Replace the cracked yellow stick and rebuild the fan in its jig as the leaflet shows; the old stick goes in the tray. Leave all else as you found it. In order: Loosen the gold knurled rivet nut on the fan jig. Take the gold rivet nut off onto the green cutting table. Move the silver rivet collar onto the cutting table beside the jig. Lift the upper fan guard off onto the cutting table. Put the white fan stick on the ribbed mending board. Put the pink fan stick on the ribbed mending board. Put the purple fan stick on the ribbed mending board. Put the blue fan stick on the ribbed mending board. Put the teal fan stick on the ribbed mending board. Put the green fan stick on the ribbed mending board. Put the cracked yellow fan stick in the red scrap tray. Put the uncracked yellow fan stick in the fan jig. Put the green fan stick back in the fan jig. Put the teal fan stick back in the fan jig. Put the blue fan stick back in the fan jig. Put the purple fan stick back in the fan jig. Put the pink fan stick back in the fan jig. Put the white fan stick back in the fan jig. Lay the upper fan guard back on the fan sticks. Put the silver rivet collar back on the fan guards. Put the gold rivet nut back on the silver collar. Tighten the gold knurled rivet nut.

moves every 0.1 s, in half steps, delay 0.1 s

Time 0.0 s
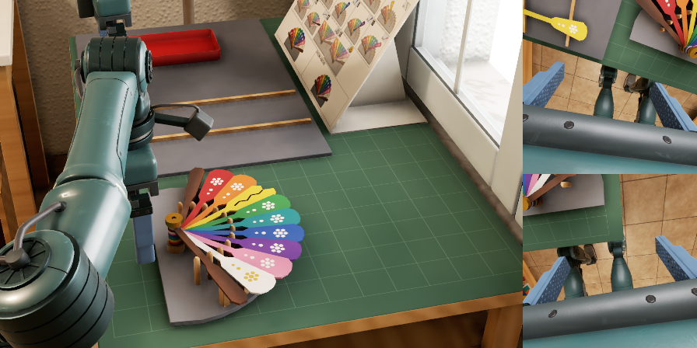C535 R464655441500600501533501406110e460613366 L445645527500600499534499406110e384603569

hold
B500502496
B500506485
B499512470
B499518455
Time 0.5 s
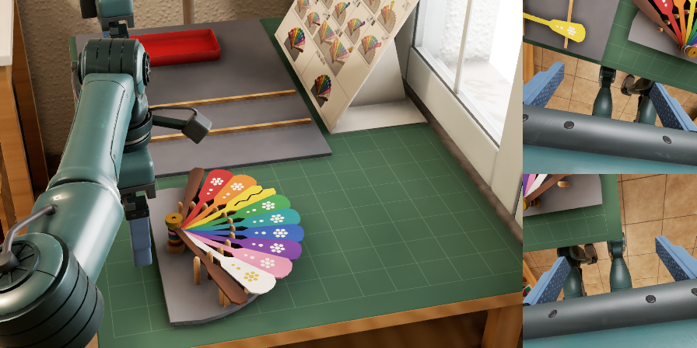C535 R463655438500600501529501404110e455613364 L448645525500600499529499404110e388603570

B499524444
B499527435
B499528431
B500529428
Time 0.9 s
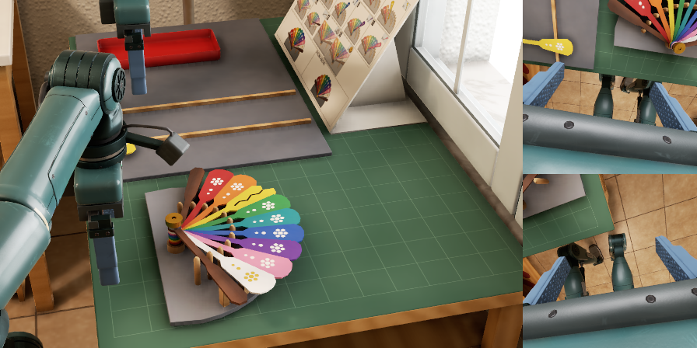C535 R456655430500600501510501401110e434613358 L457645518500600499511499401110e408603573

B500529430
B499526438
B499522446
B499517457
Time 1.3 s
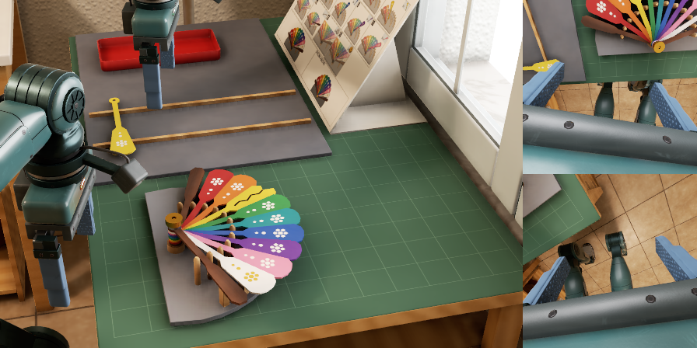C535 R448655423500600501493501400110e417613356 L465645510500600499493499400110e424603573

B499512471
B500506486
hold
hold
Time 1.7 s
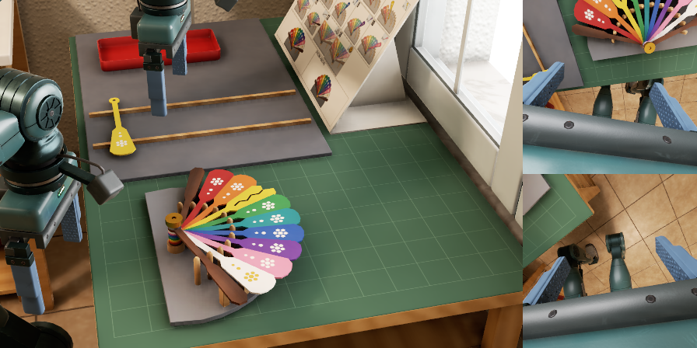C535 R444655421500600501485501401110e406613357 L468645506500600499486499401110e434603572

hold
hold
hold
L499506493500496500500
L497514483500492500500
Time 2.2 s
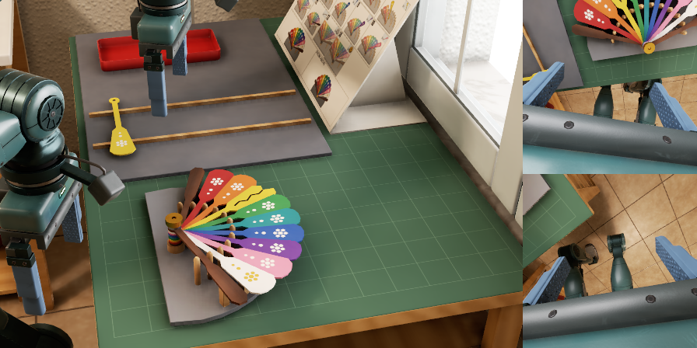C535 R445655420500600501485501401110e406613357 L468645506500600499486499401110e434603572

L498528467500484500500
L497540455500476500500
L494548443500472500500
L493552439501472499500
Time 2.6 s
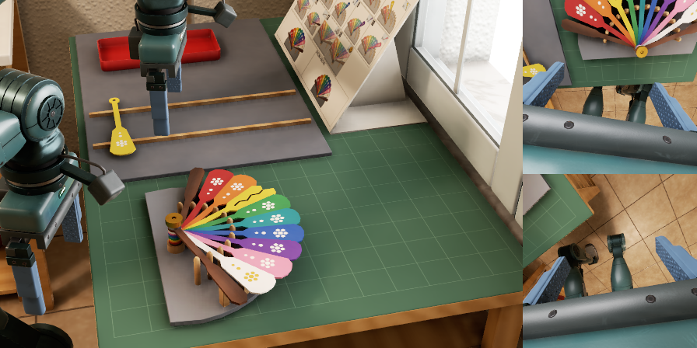C535 R445655420500600501485501401110e406613357 L467652497500600499501499400110e438604565

L495548442501472499500
L497544449500474500500e521504459
L497532463500482500500e513500470
L497518477499490499500e507500482
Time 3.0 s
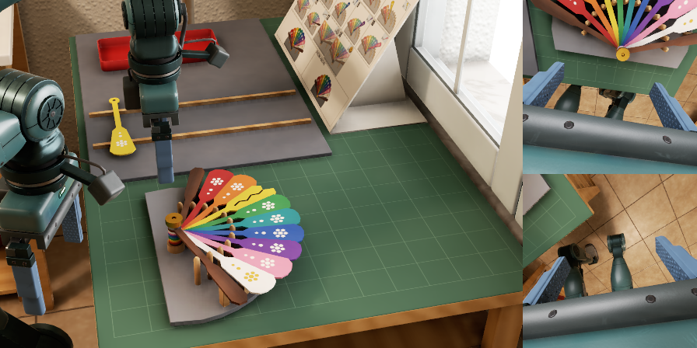C535 R445655420500600501485501401110e406613357 L466663485500600501521501402110e443605556

L499508490
L500502497500498500500
hold
hold
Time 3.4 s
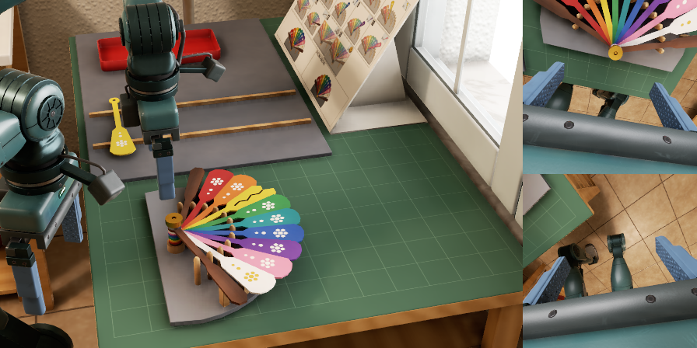C535 R445655420500600501485501401110e406613357 L466664483500600500524500403110e444605555

L500500500499544501460
L500500500499586501460
L500500503500600500460e503512503
L500500500500602500460
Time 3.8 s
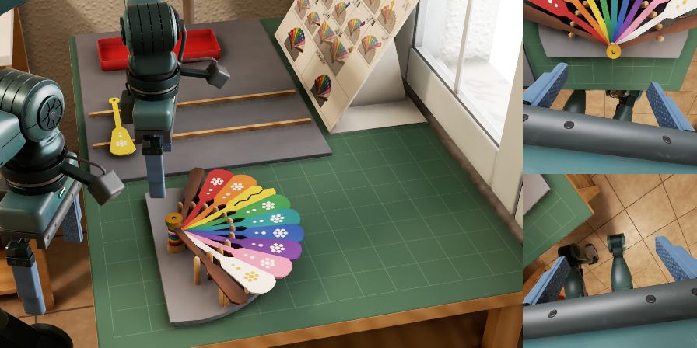C535 R445655420500600501485501401110e406613357 L466664483500600500484500401092e444608555

L500500500501602501460
L500500500501600501460
L500500500500602500464e503508500
L500500500500602500500
